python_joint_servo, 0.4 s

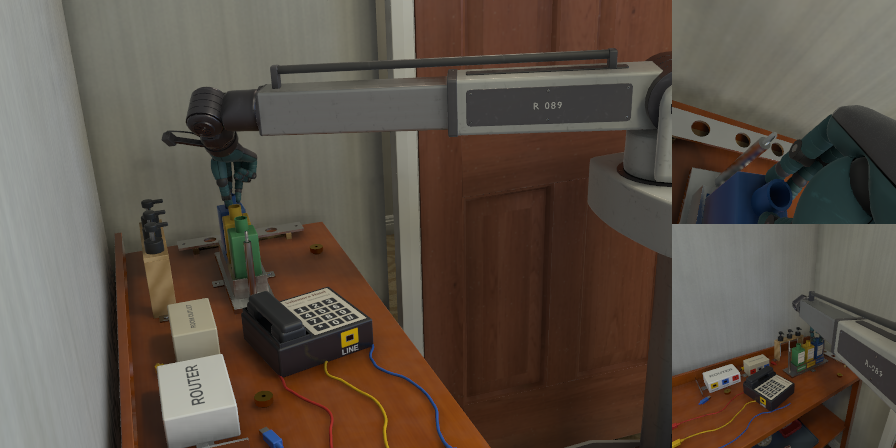R joints 27 89 301 -37 -91 92, 705 -458 152, 0 0 -100, -49 -87 -1, 17, tips 14 28 122, 25 63 123, 6 59 123, -8 29 65, -17 31 56. Torso joints 661. Base. Camera 937 1016 666, -27 -89 -37, -95 31 -7
arm.servo_j([0.471, 1.560, 0.301, -0.640, -1.585, 1.609])
arm.gripper.move(0.017)
arm.move_thumb(0.014, 0.028, 0.122)
arm.move_index(0.025, 0.063, 0.123)
arm.move_middle(0.006, 0.059, 0.123)
arm.move_ring(-0.008, 0.029, 0.065)
arm.move_little(-0.017, 0.031, 0.056)
torso.move(0.661)
base.move(0.000, 0.000, 0.000)

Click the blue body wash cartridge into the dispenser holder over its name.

arm.servo_j([0.482, 1.599, 0.297, -0.640, -1.580, 1.539])
arm.gripper.move(0.025)
arm.move_thumb(0.014, 0.024, 0.122)
arm.move_index(0.024, 0.069, 0.123)
arm.move_middle(0.006, 0.067, 0.122)
arm.move_little(-0.017, 0.030, 0.058)
